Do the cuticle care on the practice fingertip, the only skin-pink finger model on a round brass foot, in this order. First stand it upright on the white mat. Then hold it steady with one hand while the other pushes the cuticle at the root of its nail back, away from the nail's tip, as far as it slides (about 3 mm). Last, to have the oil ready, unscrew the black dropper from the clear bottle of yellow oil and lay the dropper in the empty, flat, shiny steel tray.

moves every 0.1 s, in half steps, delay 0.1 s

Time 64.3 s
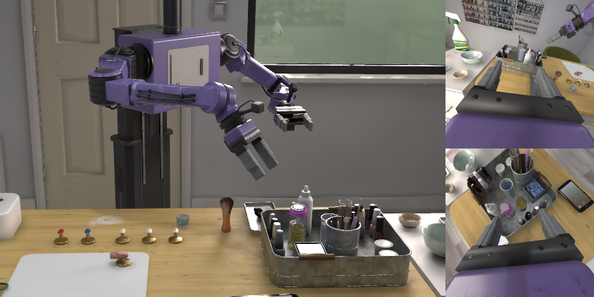C518 R532628609558577472456500410079e425588662 L563627710515509402401500484072e563625848

hold
hold
hold
hold
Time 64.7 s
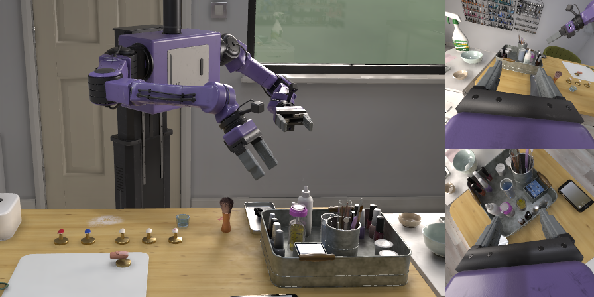C518 R531628609558577472457500410079e425588662 L563627710515509402401500484072e563625848

hold
hold
hold
hold
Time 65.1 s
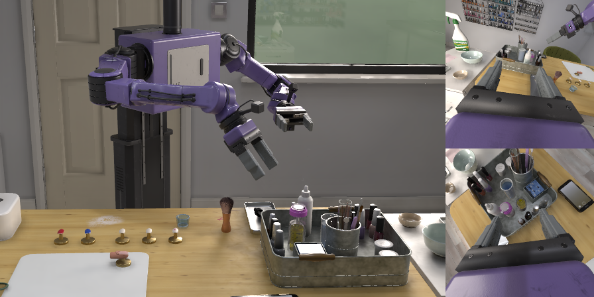C518 R531628609558577472457500410079e425588662 L563627710515509402401500484072e563625848

hold
hold
hold
hold
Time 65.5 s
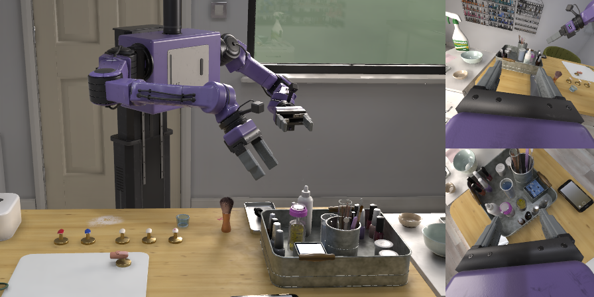C518 R531628609558577472457500410079e425588662 L563627710515509402401500484072e563625848

hold
hold
hold
hold
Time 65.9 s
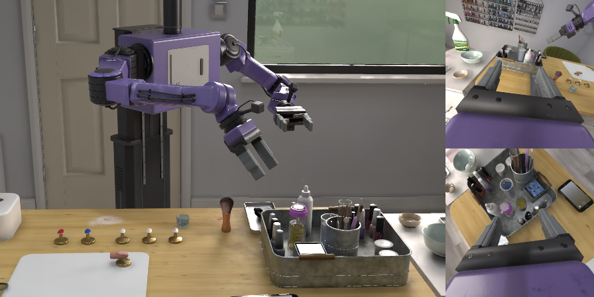C518 R531628609558577472457500410079e425588662 L563627710515509402401500484072e563625848

done
